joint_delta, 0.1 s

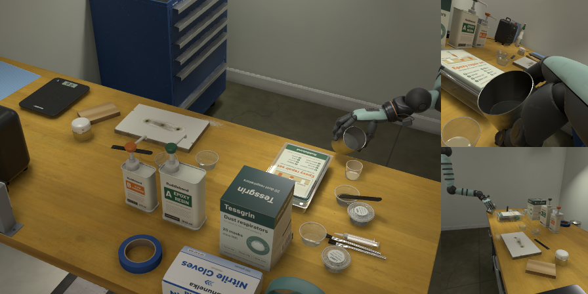R joints 1 -5 94 60 -27 19, 409 -230 88, 39 -30 -87, 20 -89 40, 66, tips 15 10 125, 24 91 127, 5 89 126, -15 90 122, -37 89 109. Torso joints 491. Base. Camera 1783 -21 1093, -72 -34 -61, -43 90 1

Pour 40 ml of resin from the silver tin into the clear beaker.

R471530454554519445485t502538492i502492501m499483499r499493500l500500500 B500500500
